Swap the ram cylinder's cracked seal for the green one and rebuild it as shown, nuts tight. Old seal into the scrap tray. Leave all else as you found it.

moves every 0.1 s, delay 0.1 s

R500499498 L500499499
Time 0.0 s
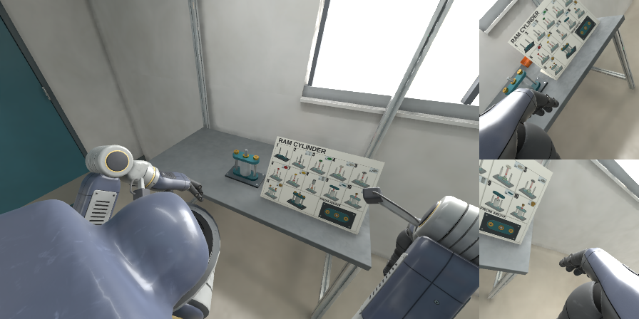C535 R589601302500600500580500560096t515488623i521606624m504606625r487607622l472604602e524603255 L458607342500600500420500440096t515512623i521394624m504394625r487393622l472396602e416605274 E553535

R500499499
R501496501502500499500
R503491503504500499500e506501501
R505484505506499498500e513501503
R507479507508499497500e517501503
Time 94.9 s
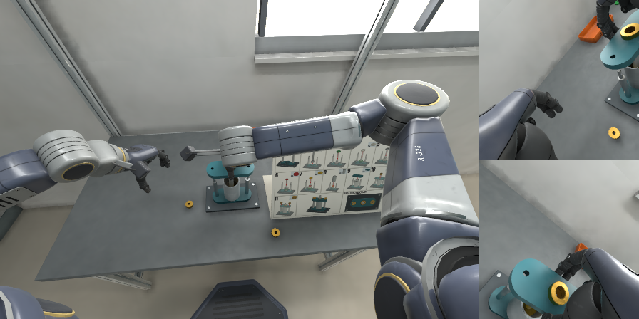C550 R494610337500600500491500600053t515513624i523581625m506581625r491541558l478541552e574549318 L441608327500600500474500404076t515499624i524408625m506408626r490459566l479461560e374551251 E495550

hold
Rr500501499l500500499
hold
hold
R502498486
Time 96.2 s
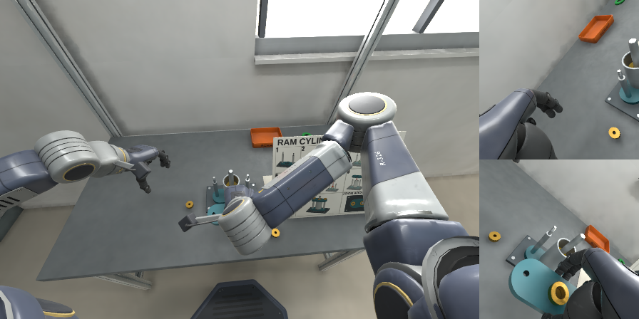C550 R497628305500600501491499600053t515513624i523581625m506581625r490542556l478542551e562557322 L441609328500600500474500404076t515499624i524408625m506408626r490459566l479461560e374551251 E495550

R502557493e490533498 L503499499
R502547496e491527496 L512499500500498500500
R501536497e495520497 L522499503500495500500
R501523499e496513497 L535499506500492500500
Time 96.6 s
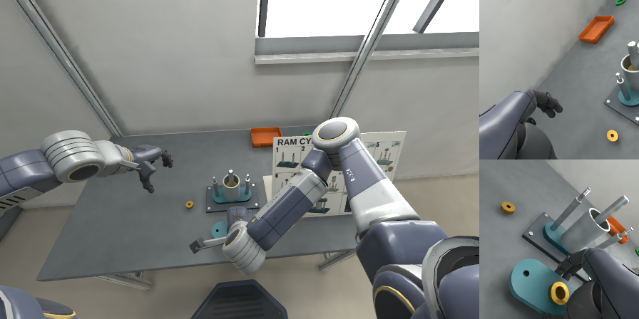C550 R497651303500600500491500600053t515513624i523581625m506581625r490542556l478542551e556571321 L444609328500600500476500403076t515499624i524408625m506408626r490459566l479461560e374551253 E495550

R502514500t501523496i500490499m500488498r500501500e498507498 L546500508500490500500
R501507500t500508500i500497500m500496500 L553500509501489501500
R501501499t500499500i500501500m500501500r500499500 L556499510501488501500
Rt500498500i500502500m500502500r500499500 L558499510500487500500e553500566
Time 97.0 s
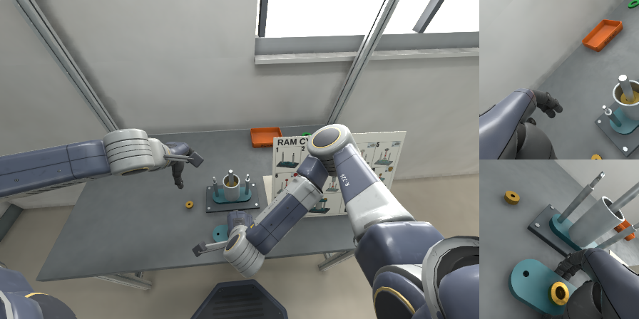C550 R497657303500600500491500600054t515512625i524581625m507581625r490543556l478542551e554576320 L464609332500600500491500400076t515499624i524408625m506408626r490459566l479461560e384550278 E495550

Rt500497500i500503500m500503500 L558501510500488499500e560500557
Rt500496500i500504500m500504500 L552507508500491500500e557505544
Rt500492500i500508500m500509500r500500503l500499503 L543514504500494500500e548510531
Rt500494500i500505500m500510500r500499504 L530516502e531511518
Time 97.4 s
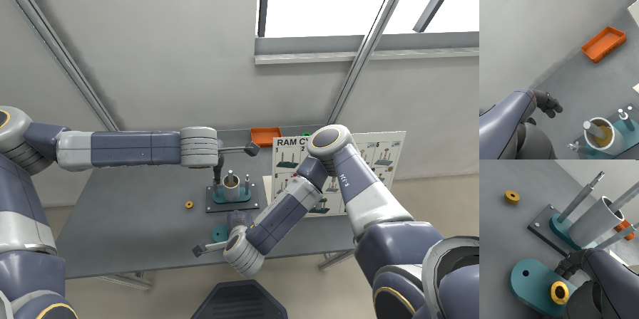C550 R497658303500600500491500600066t515506625i524587625m507587625r490542557l478541551e554576320 L489613336500600499508499400076t515499624i524408625m506408626r490459566l479461560e413553305 E495550

R500498499t500497500i500502500m500506500r500499507l501498506 L518514501e518508509
R500488499m500499500l501499503 L508508499e509505504
R500479500t500501500r500500504 Le503502501
R499484499l500500502e515508497
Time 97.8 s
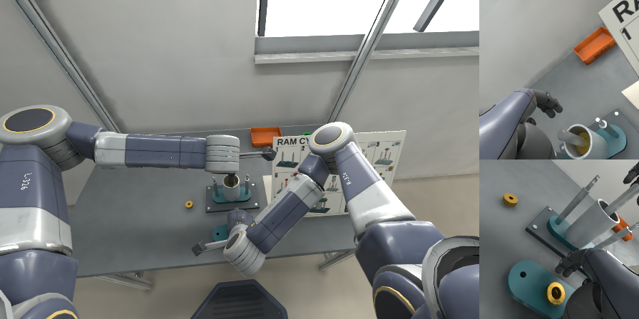C550 R497653303500600500491500600072t515504625i524590625m507591625r490541564l479540556e555573321 L494617337500600500508500400076t515499624i524408625m506408626r490459566l479461560e418555308 E495550

Rr500500502e524532490
Re526540485
Rl500500502e524540481
Re522539478
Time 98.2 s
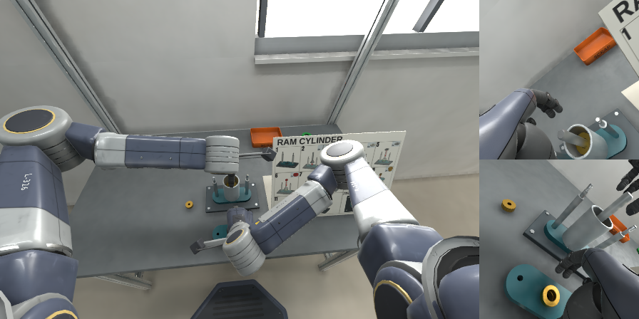C550 R497651303500600500491500600071t515504625i524590625m507590625r490541566l478539558e563584317 L494617337500600500508500400076t515499624i524408625m506408626r490459566l479461560e418555308 E495550

Rl501500501e519538475
Re516537472
R500499499e513535470
Re511533467
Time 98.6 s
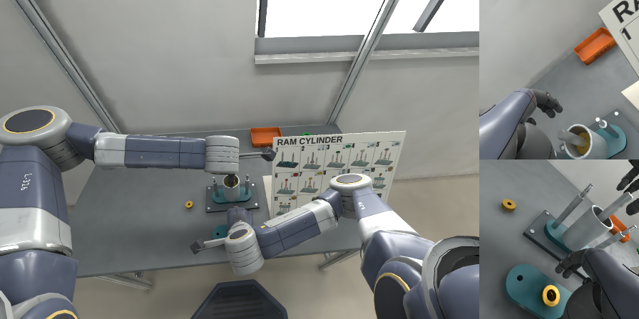C550 R497651303500600500491500600071t515504625i524590625m507590625r490541566l479539559e571601306 L494617337500600500508500400076t515499624i524408625m506408626r490459566l479461560e418555308 E495550

Re508532465
Re505530463
Re503528462
Re500525460
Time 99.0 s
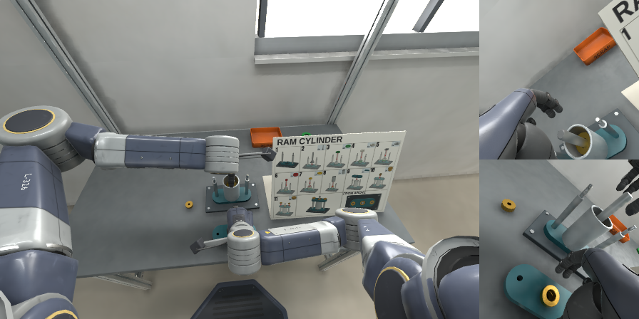C550 R497651303500600500491500600071t515504625i524590625m507590625r490541566l479539559e574615291 L494617337500600500508500400076t515499624i524408625m506408626r490459566l479461560e418555308 E495550

R500500499e497523459
Re495520459
Re492518460
R500498499t500497500i500503500m500502500e490514462
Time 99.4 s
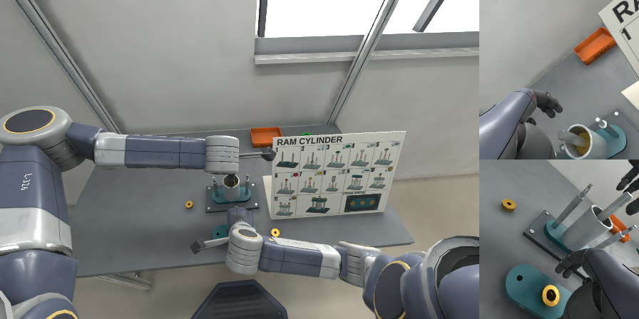C550 R497651303500600500491500600071t515504625i524590625m507590625r490541566l479539559e573626273 L494617337500600500508500400076t515499624i524408625m506408626r490459566l479461560e418555308 E495550

R505483500500498500500e490509474
R511463502500496500500e490505487
R526457506500490500500e512496504
R541462509500482500500e542484513
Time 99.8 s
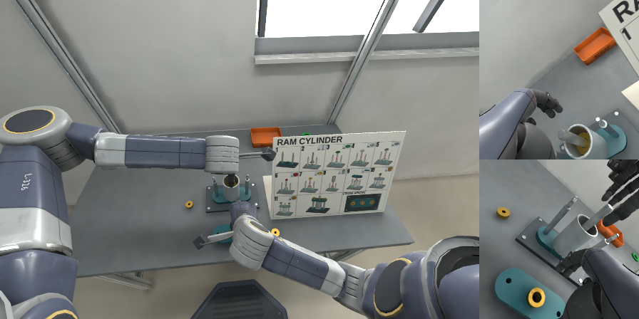C550 R500641304500600499486500599076t515501625i524592625m507592625r490541566l479539559e569630261 L494617337500600500508500400076t515499624i524408625m506408626r490459566l479461560e418555308 E495550

R552468511500478500500e562474506
R555471510500477500500
R554473508500478500500e551472473
R551474508499478500500e537477471
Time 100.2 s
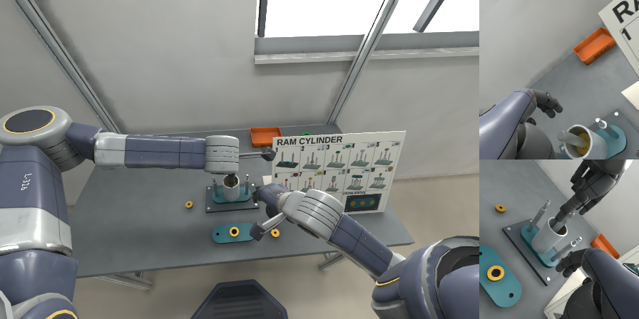C550 R523627309500600500455500589076t515501625i524592625m507592625r490541566l479539559e592620262 L494617337500600500508500400076t515499624i524408625m506408626r490459566l479461560e417555308 E495550

R547475509499479500500
R545476509500480500500
R538480507500483500500
R527485505500487500500
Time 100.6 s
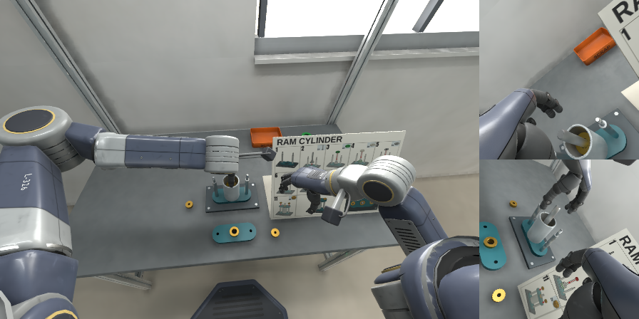C550 R545615313500600500428500570076t515501625i524592625m507592625r490541566l479539559e608608250 L494617337500600500508500400076t515499624i524408625m506408626r490459566l479461560e417555308 E495550

R515491502500492500500
hold
hold
R499500499
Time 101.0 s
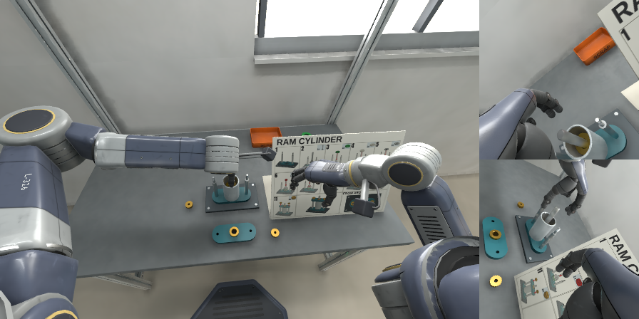C550 R550613314500600500424500565076t515501625i524592625m507592625r490541566l479539559e609606250 L494617337500600500508500400076t515499624i524408625m506408626r490459566l479461560e417555308 E495550

hold
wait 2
R498500499 L498499499
hold
hold
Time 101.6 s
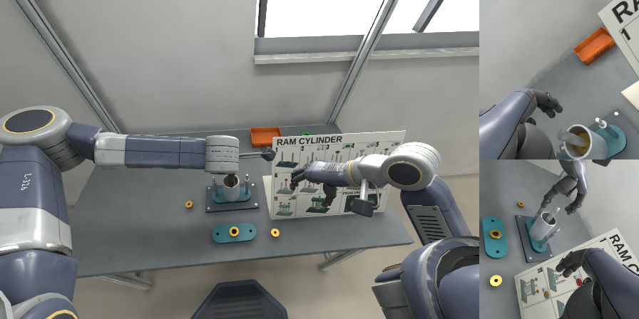C550 R549613314500600500424500565076t515501625i524592625m507592625r490541566l479539559e609606250 L493617337500600500508500400076t515499624i524408625m506408626r490459566l479461560e417555308 E495550

hold
R499499498 L499510499
L499520499
L499527499
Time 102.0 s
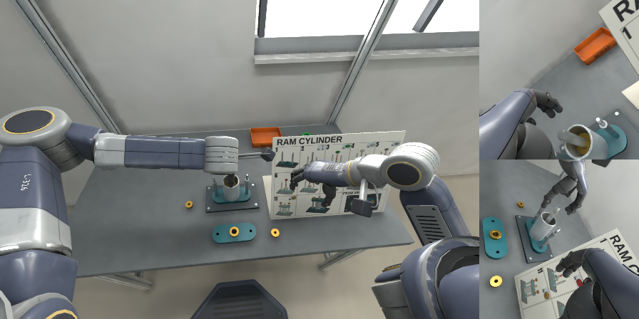C550 R549613314500600500424500565076t515501625i524592625m507592625r490541566l479539559e609606250 L493618337500600500508500400076t515499624i524408625m506408626r490459566l479461560e417556308 E495550

L499528500e504514501
L500523499e504510501
L500515499e504506501
L499507499501499500500e501505500
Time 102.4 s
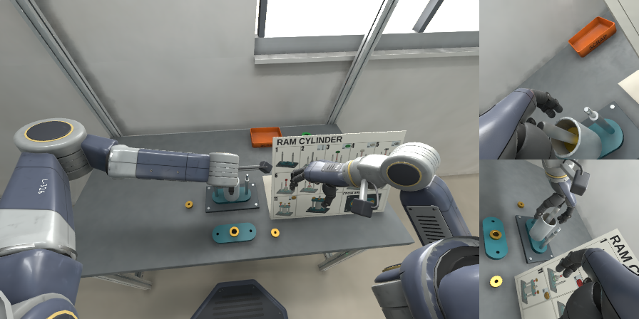C550 R549613314500600500424500565076t515501625i524592625m507592625r490541566l479539559e609606250 L493630337500600500508500400076t515499624i524408625m506408626r490459566l479461560e418562308 E495550

Le501503500
hold
Lt500495500i500504500m500504500
Lt500487500i500512500m500512500
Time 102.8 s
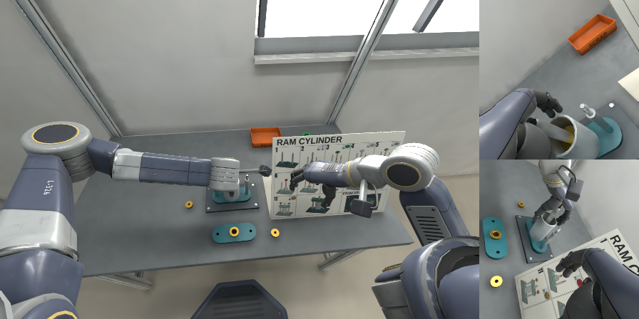C550 R549613314500600500424500565076t515501625i524592625m507592625r490541566l479539559e609606250 L493632337500600500509500400076t515499624i524408625m506408626r490459566l479461560e419563308 E495550

Lt500487500i500512500m500512500
Lt500488500i500512500m500512500
Lt500498500i500501500m500501499
Lt501488499i499504500m500504499r500500499l500499498
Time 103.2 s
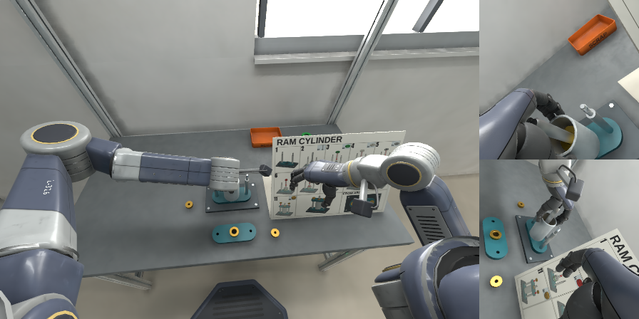C550 R549613314500600500424500565076t515501625i524592625m507592625r490541566l479539559e609606250 L493632337500600500509500400054t515488624i524420625m506420626r490459566l479461560e419563308 E495550

Lt501476496i499509499m500509497r500500497l500500497
Lt502472495i499513498m500512497l501500497
L499499499r500500497l501499497
L499494499t502471493i498516497m499516496r500500497l501499498
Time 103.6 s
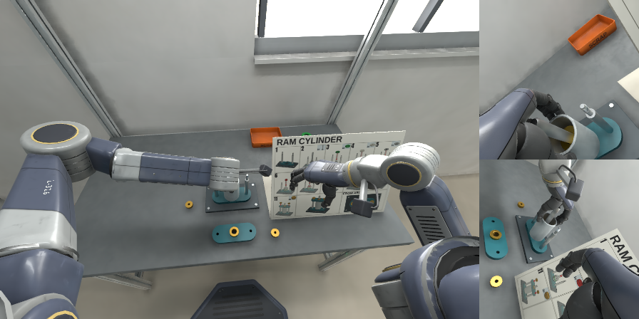C550 R549613314500600500424500565076t515501625i524592625m507592625r490541566l479539559e609606250 L493632337500600500509500400051t515486624i524420625m507420625r490459563l479461557e419563308 E495550

L499487499l500500498
L499477499r500499497l500500498
Re500500501 L500469499e498483499
L500463499t501471494i499515498r500499497l500499498e498479499
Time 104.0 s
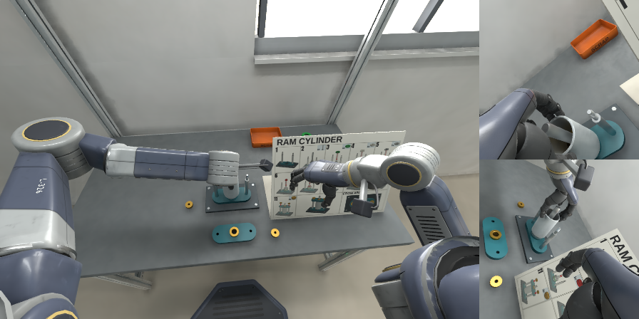C550 R549613314500600500424500565076t515501625i524592625m507592625r490541566l479539559e609606250 L493625337500600500509500400050t516486624i523421625m505420625r490459559l479460554e418561308 E495550

L500461498e497478498
L499461499e499480498
L499460499r500499498l500499499e497480497
L499461499e500482497
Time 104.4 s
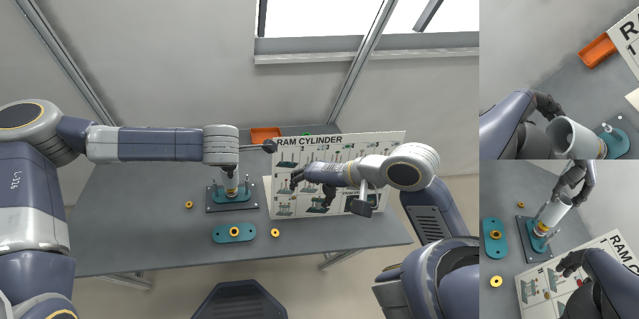C550 R549613314500600500424500565076t515501625i524592625m507592625r490541566l479539559e609607250 L493608337500600501509501400050t515486624i524422625m505420625r490458557l478459552e417552307 E495550

L499463498e501484497
L499469499e500485497
L500478499e500489498
L500488499
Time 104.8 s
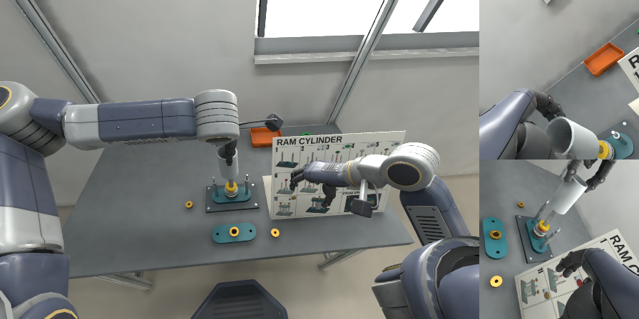C550 R549613314500600500424500565076t515501625i524592625m507592625r490541566l479539559e609606250 L493594337500600501509501400049t515486624i524423625m505420625r490458556l478458551e417544306 E495550

hold
L499499499
hold
L497499499
L488499499
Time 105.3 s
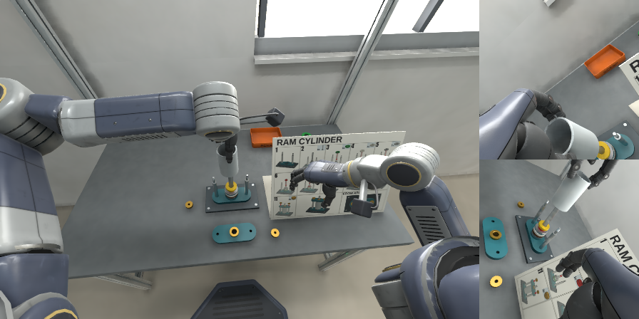C550 R549613314500600500424500565076t515501625i524592625m507592625r490541566l479539559e609606250 L493592337500600500509500400049t515486624i524423625m505420625r490458556l478458551e416543306 E495550

L477499499
L462499499e464503480
L451500499e455504471
L444501498e451507463
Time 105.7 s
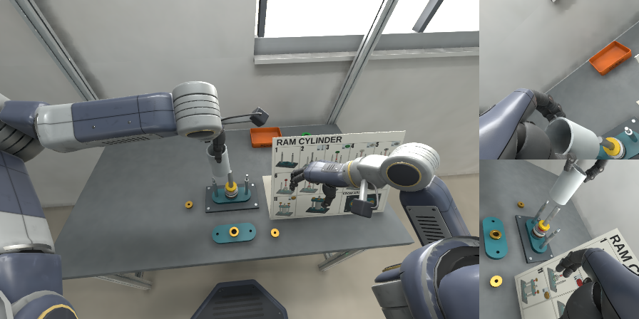C550 R549613314500600500424500565076t515501625i524592625m507592625r490541566l479539559e609606250 L484592337500600500509500400049t515486624i524423625m505420625r490458556l478458551e407543301 E495550

L441503498e452511457
L441511499e457517454
L445520499e463520453
L451531499e471524456
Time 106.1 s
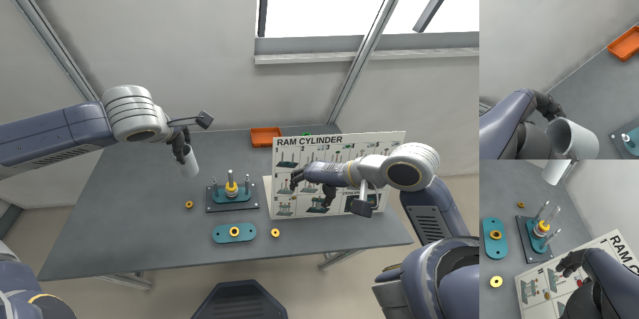C550 R549613314500600500424500565076t515501625i524592625m507592625r490541566l479539559e610606250 L459595337500600501509501400049t515486624i524423625m505420625r490458556l478458551e387549283 E495550

L457540498e479527461
Re500500501 L464546498e485528466
L469548498e490529470
L473548498e494527475
